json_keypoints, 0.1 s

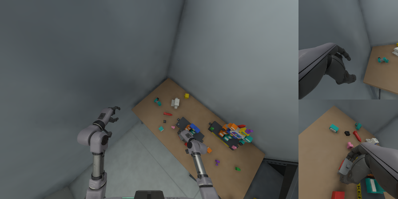R 281 -291 16, 0 0 -100, 89 45 0, 52, tips 15 11 125, 23 78 126, 5 77 126, -11 40 66, -27 38 59. L 403 214 329, 30 -29 -91, -94 7 -33, 31, tips 15 -14 125, 23 -78 126, 5 -44 74, -11 -40 66, -27 -38 60. Base. Head 0 66. Camera 219 0 980, 41 0 -91, 0 -100 0
{"right": {"points": [280.4, -291.1, 135.9, 248.6, -306.7, 15.8, 312.7, -274.7, 16.1], "thumb": [15.3, 11.0, 124.7], "index": [23.3, 78.1, 125.6], "middle": [5.0, 77.2, 125.8], "ring": [-11.3, 39.6, 65.6], "little": [-27.0, 37.6, 59.4]}, "left": {"points": [367.6, 248.4, 438.6, 379.2, 215.9, 320.9, 427.7, 212.3, 337.9], "thumb": [15.1, -14.4, 124.5], "index": [23.3, -78.3, 125.7], "middle": [5.0, -43.6, 74.3], "ring": [-11.3, -40.4, 66.1], "little": [-27.1, -37.9, 59.7]}, "base": [0.0, 0.0, 0.000], "head": [0.001, 1.153]}

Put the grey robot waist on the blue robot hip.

{"right": {"points": [280.1, -291.2, 135.9, 254.7, -303.7, 15.8, 305.9, -278.1, 16.0], "thumb": [15.3, 12.2, 124.2], "index": [22.9, 73.9, 125.6], "middle": [5.0, 76.2, 125.1], "ring": [-11.5, 39.6, 65.2], "little": [-27.5, 38.4, 58.7]}, "left": {"points": [367.8, 248.5, 438.5, 379.2, 216.0, 320.7, 428.1, 212.4, 337.8], "thumb": [15.1, -13.8, 124.5], "index": [23.1, -78.4, 125.7], "middle": [5.0, -43.6, 74.4], "ring": [-11.5, -40.3, 66.2], "little": [-27.4, -37.9, 59.8]}, "base": [0.1, 0.0, 0.000]}
